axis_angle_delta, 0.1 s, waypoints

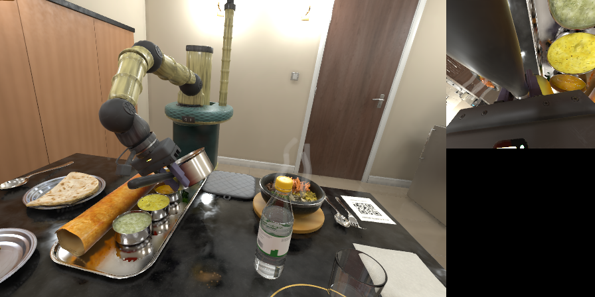R 660 159 111, -23 56 -79, -11 -82 -55, 25. Camera 1145 326 391, -94 -12 -32, -15 99 8

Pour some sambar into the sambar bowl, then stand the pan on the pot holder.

position: -0.2 0.0 0.2; rotation: 0.96 0.29 0.00 2.5; gripper: 0.0
